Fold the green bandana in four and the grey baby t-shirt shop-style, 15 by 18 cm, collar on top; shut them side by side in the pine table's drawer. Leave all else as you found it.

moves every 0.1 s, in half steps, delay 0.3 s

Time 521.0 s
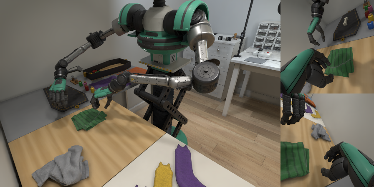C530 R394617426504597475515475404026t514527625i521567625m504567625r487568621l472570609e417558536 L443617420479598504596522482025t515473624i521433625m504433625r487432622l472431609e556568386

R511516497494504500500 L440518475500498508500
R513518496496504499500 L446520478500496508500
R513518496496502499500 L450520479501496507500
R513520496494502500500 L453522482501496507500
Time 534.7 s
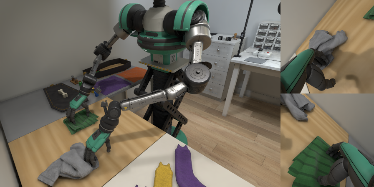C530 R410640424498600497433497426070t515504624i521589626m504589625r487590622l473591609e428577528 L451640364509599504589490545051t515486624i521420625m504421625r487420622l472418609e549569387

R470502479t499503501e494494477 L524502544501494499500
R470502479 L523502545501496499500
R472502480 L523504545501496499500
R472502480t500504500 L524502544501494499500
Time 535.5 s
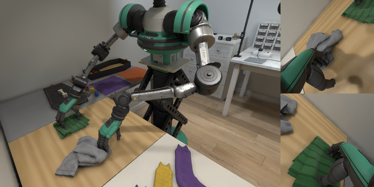C530 R399640417498600498432497427070t515504625i521589626m504589625r487590622l473591609e427575519 L460640381509600505586490551050t515486624i521421625m504421625r487420622l472418609e561572388

R476502482i500497500m500497500r500496500l499500499 L523504539501496499500i501500501
R476502482t500503500i500498500m500497500r500495500l499499498 L523504539501496499500
R474502483t500502500m500497500 L524504538501494499500e514500503
R476502482r500497500l499499498 L526504537i500501500
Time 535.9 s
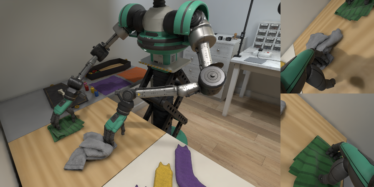C530 R394640413498600497432496427062t515509624i521585626m504587625r487584622l474582611e427574514 L464640389508600505584490553050t515486624i521421625m504420625r487420622l472418609e565573389

R474502483i500499500m500498500r500498500 L526504537501496499500
R474502480l500499500 L524506538501496499500m501501500
R474502480r500499500 L526504537500496497500i500501499
R474502480499502501500r500499500l500499500 L526504537500496497500
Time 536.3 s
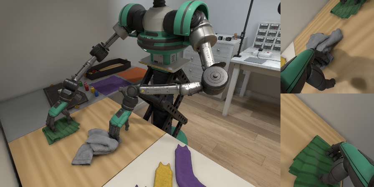C530 R389640409498600497432496427059t515509624i521584626m504583625r487579622l473581609e428573509 L469640396508600505582490556051t515486624i521420626m504420626r487420622l472418609e568574390

R473502482 L526504537501496499500
R476502482 L526504537501496499500i500501500
R474502483 L526504537501496499500
R476502482 L526504537501496499500
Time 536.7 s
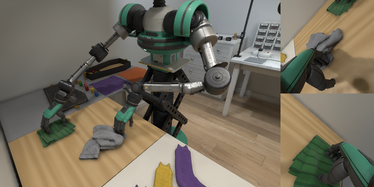C530 R384640406497600497431496427059t515509624i521583626m504582625r487578622l473580609e429571503 L474640403508600505580490559050t515486624i521421625m504421625r487420622l472418609e571575391

R477502483 L524504535501496499500
R482502485 L521504530501496499500
R483502489 L517504523
R489502492 L513504515501498499500m499500500
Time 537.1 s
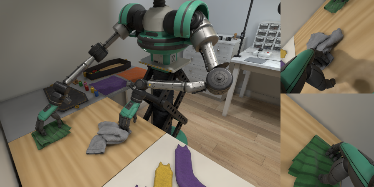C530 R379640402497600497431496428059t515509624i521583626m504582625r487577622l472579609e430569496 L479640410508600506579491561050t515486624i521421625m504421625r487420622l472418609e575576393

hold
L503504503
Li499500501
hold
